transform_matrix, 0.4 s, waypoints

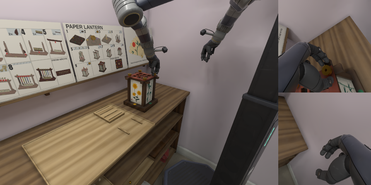R 303 -198 328, 0 0 -100, 83 -56 0, 34, tips 15 23 125, 24 71 126, 6 71 125, -10 40 67, -21 39 60. L 455 113 233, 0 0 -100, -48 88 0, 34, tips 15 -22 124, 24 -72 125, 6 -71 125, -10 -40 66, -21 -40 59. Base. Camera -256 693 498, 76 -49 -41, -53 -85 3
right matrix: 0.559 0.829 0.001 0.303 0.829 -0.559 -0.002 -0.198 -0.002 0.002 -1.000 0.328; gripper: 0.034; thumb: 0.015 0.023 0.125; index: 0.024 0.071 0.126; middle: 0.006 0.071 0.125; ring: -0.010 0.040 0.067; little: -0.021 0.039 0.060
left matrix: -0.877 -0.480 -0.004 0.455 -0.480 0.877 0.003 0.113 0.002 0.005 -1.000 0.233; gripper: 0.034; thumb: 0.015 -0.022 0.124; index: 0.024 -0.072 0.125; middle: 0.006 -0.071 0.125; ring: -0.010 -0.040 0.066; little: -0.021 -0.040 0.059
base: 0.000 0.000 0.000

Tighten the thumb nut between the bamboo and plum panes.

right matrix: 0.563 0.826 -0.002 0.303 0.826 -0.563 0.000 -0.198 -0.001 -0.002 -1.000 0.328; ring: -0.010 0.040 0.066; little: -0.021 0.039 0.059
left matrix: -0.545 -0.838 -0.001 0.456 -0.838 0.545 -0.002 0.112 0.002 0.000 -1.000 0.233; gripper: 0.035; index: 0.024 -0.071 0.125; ring: -0.010 -0.040 0.065; little: -0.021 -0.039 0.059
base: 0.000 0.000 -0.001
